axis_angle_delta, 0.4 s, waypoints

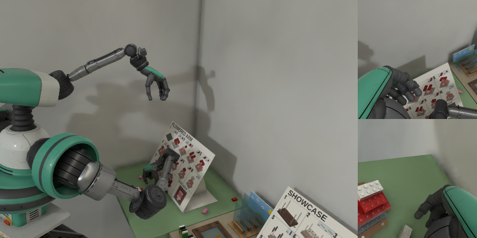R 519 -153 39, 1 2 -100, 4 100 2, 23, tips 15 20 125, 15 73 126, 7 43 74, -10 40 66, -22 39 60. L 510 -197 500, -27 -22 -94, -82 57 10, 45, tips 15 -17 124, 21 -77 125, 4 -77 125, -13 -77 122, -28 -80 109. Base. Camera -427 -862 878, 79 47 -38, 52 -85 3

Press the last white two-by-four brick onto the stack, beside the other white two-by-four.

right position: 0.0 -0.5 -1.8; rotation: 0.46 -0.16 -0.87 0.4; gripper: 2.3; thumb: 0.0 0.0 0.0; index: 0.0 0.0 0.0; middle: 0.0 0.0 0.0; ring: 0.0 0.0 0.0; little: 0.0 0.0 0.0
left position: 0.0 0.0 0.0; gripper: 4.5; thumb: 0.0 0.0 0.0; index: 0.0 0.0 0.0; middle: 0.0 0.0 0.0; little: 0.0 0.0 0.0
base: 0.0 0.0 0.0
